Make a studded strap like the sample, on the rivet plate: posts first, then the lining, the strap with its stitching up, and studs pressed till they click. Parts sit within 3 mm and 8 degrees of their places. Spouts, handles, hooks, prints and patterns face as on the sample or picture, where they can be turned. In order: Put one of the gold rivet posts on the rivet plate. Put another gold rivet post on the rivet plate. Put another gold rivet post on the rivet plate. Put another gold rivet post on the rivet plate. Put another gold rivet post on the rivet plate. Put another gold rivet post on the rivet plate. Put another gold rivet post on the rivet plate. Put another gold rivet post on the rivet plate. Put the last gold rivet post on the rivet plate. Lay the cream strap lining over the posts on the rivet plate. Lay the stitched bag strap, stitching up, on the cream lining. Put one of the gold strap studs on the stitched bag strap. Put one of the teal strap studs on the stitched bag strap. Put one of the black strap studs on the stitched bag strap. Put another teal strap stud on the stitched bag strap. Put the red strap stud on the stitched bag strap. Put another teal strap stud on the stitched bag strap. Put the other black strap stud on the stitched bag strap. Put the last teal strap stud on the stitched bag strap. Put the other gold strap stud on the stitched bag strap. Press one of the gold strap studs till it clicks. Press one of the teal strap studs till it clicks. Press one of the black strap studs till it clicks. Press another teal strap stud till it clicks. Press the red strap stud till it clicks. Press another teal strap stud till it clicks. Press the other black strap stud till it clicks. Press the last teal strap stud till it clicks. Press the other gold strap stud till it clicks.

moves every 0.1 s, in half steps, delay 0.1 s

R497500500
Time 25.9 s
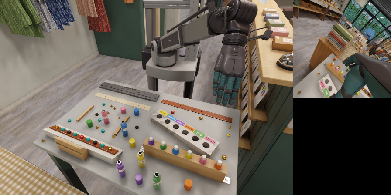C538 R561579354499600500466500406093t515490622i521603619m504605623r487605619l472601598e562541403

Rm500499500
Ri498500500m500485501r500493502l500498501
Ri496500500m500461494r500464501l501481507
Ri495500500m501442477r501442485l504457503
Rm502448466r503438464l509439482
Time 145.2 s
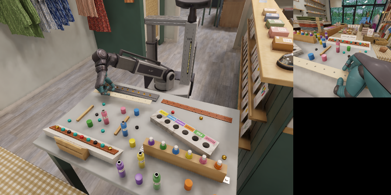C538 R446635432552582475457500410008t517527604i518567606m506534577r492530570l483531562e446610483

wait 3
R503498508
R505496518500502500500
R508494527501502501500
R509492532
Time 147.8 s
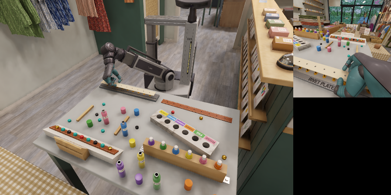C538 R452635452549583475454500411008t517527604i518567606m506534577r492530570l483531562e455610501

R502512507
R500508503501500501500
R499504501
hold
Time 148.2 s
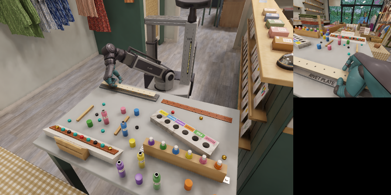C538 R453637454548584475454500411008t517527604i518567606m506534577r492530570l483531562e456612503

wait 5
R500502497
hold
R500504500
R500506500
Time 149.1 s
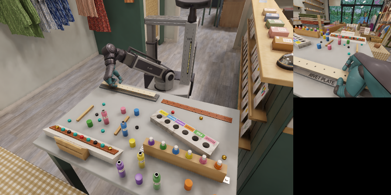C538 R453637454548584475454500411008t517527604i518567606m506534577r492530570l483531562e456612503

R499506499
R499506499
R499506499
hold
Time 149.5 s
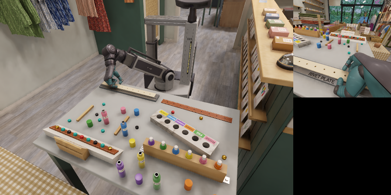C538 R453639454548584475454500411008t517527604i518567606m506534577r492530570l483531562e456614503

R500502497501500501500
hold
hold
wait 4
R499502499502500504500
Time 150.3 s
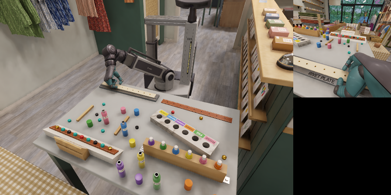C538 R453639454548584476454500411008t517527604i518567606m506534577r492530570l483531562e456614503

R500504500505500510500
R501504499509502519500
R503504497515500528500
R503502497516500530500
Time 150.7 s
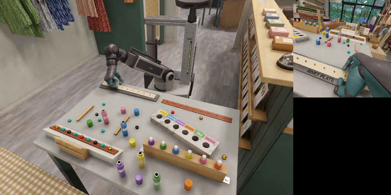C538 R453640454538590480454500411008t517527604i518567606m506534577r492530570l483531562e459612502

R501502496513500528500
R500502497509500517500
hold
R499500499500500500500
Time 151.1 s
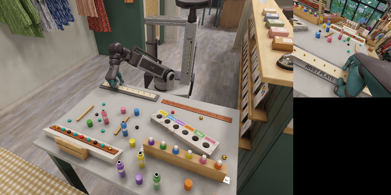C538 R452640454524596488454500411008t517527604i518567606m506534577r492530570l483531562e466609498

hold
Rt500502500
Rt500501500i500498499r500500499l500500501
Rt500499500i500501500r500501500l501500500
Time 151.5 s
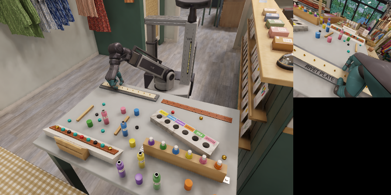C538 R452640454524596488454500411008t517527605i518567606m506534577r492530570l483531562e466609498

Rr499500500l501500500
Ri500502500r500499500l501500500
Rt500497500i500504500m500501504r500500502l500500502
Rt499494501i499506500m500502507r500500504
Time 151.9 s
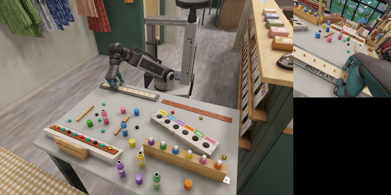C538 R452640454524596488454500411010t517526604i518568606m506534577r492530571l483531562e466609498

Rt499495501m500502507r500500504l499500502
Rm500502506r499501503l499500502
Rr499501504l499501506
Rl500501506
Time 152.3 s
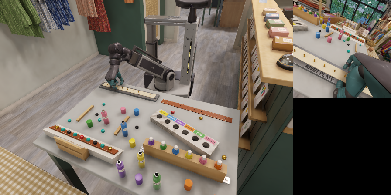C538 R452640454524596488454500411019t516521605i517574606m506536585r492530575l482531565e466609498

Rm500500501l500501505
hold
Rm500500501
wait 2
R499494499
R499484499
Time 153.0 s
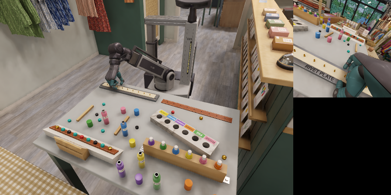C538 R452640454524596488454500411019t516521605i517574606m506536587r491531579l482532570e466609498

R500480497
R500482497
R499488499
hold
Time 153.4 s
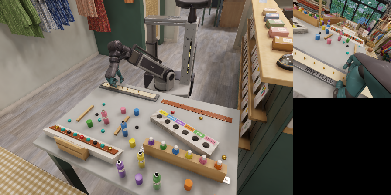C538 R453637454524596488454500411019t516521605i517574606m506536587r491531579l482532570e465606498

hold
hold
R505486494
R515472489
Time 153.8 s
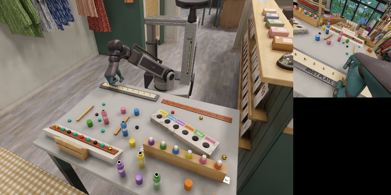C538 R453636454524596488454500411019t516521605i517574606m506536587r491531579l482532570e465605498

R537478480502500504500
R561490469503500506500
R582498458503500506500
R593504452503500506500
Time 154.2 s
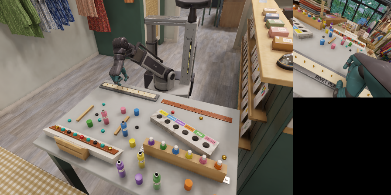C538 R463631449521597489454500411019t516521605i517574606m506536587r491531579l482532570e473601494

R597506450503500506500
R597504450505500507500
R597504450503500508500
R595506449502500507500
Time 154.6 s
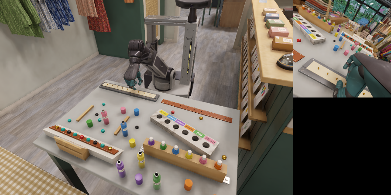C538 R484632438515599493453500412019t516521605i517574606m506536587r491531579l482532570e492602485

R597506447503500506500
R597504450505500507500
R598504449505500507500
R597506450503500506500
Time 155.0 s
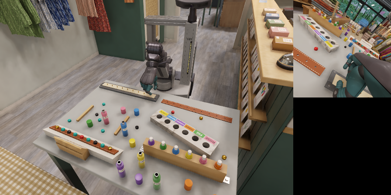C538 R506633427509600495453500412019t516521605i517574606m506536587r491531579l482532570e512602475

R595506452503500506500
R595506452503500506500
R590506452503498506500
R581506455503498506500
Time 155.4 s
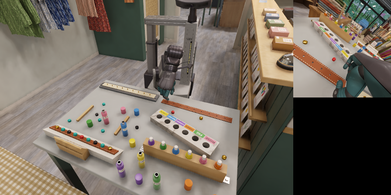C538 R526635416504600498453500412019t516521605i517574606m506536587r491531579l482532570e531602464

R566510466502500504500
R547514475500500503500
R526516486
R508518494
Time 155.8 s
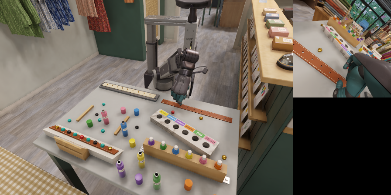C538 R540637409500600500453500412019t516521605i517574606m506536587r491531579l482532570e545602456

hold
R496504499
hold
hold
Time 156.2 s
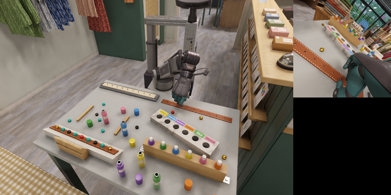C538 R540639409500600500453500412019t516521605i517574606m506536587r491531579l482532570e546605455

R499500499
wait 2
R497510500
R496518502
R497522500
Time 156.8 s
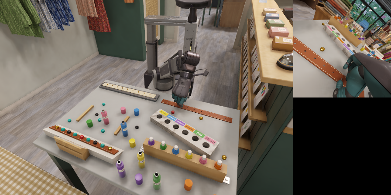C538 R540641409500600500453500412019t516521605i517574606m506536587r491531579l482532570e546605456

R497520500
R497516500
R497512500
R499506499
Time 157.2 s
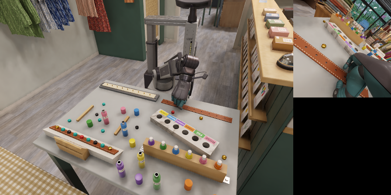C538 R540645409500600500453500412019t516521605i517574606m506536587r491531579l482532570e546609456

R499504499503500500500
hold
hold
Rt501502499i500499500
Rt501505499i500495500
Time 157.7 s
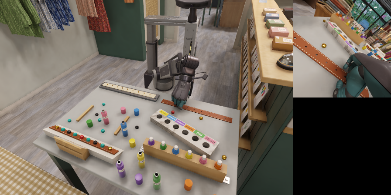C538 R540645409500600500453500412019t516521605i517574605m506536587r491531579l482532570e546609456

hold
Rt501504499
Ri500496500
Ri500496500
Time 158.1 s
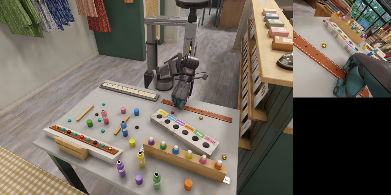C538 R540645409500600500453500412012t517526604i517570605m506536587r491531579l482532570e546609456

Rt500502500i501496500
Rt499500500i500499500
Rt500503499i501497499m500499498r500500497l501500499
Rm500498496r500499496l501500497
Rt500504498i500496499m500498496
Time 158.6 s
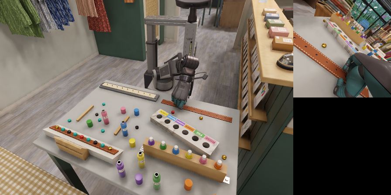C538 R540645409500600500453500412010t517526604i518568604m506536587r491531578l482532570e546609456

Ri500496499m500498496r500499496l501500497
Rt500505499i500495499m500499496r500499496l501499497
Rt500506498i501494499m500499496r500499496l501499496
Rm500499496r500499496
